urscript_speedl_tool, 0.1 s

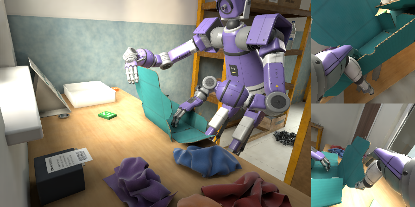R -92 233 987, 21 87 -44, -5 -45 -89, 68, tips 15 5 124, 21 89 125, 4 88 125, -12 89 122. L 148 406 887, -7 100 -4, 90 8 44, 96, tips 15 16 121, 21 -110 122, 4 -112 124, -13 -111 120. Base. Camera 1155, 1 33 94, 100 -2 0

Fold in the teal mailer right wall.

speedl(in_tool([0.003, -0.012, 0.007, 0.00, 0.00, 0.00]), a=5) # right
rq_move(72) # right
set_thumb([0.000, 0.000, 0.000]) # right
set_index([0.000, 0.000, 0.000]) # right
set_middle([0.000, 0.000, 0.000]) # right
set_ring([0.000, 0.000, 0.000]) # right
speedl(in_tool([0.000, 0.000, 0.000, 0.00, 0.00, 0.00]), a=5) # left
rq_move(0) # left
set_thumb([0.000, 0.000, 0.000]) # left
set_index([0.000, 0.000, 0.000]) # left
set_middle([0.000, 0.000, 0.000]) # left
set_ring([0.000, 0.000, 0.000]) # left
set_base([0.000, 0.000, 0.00])
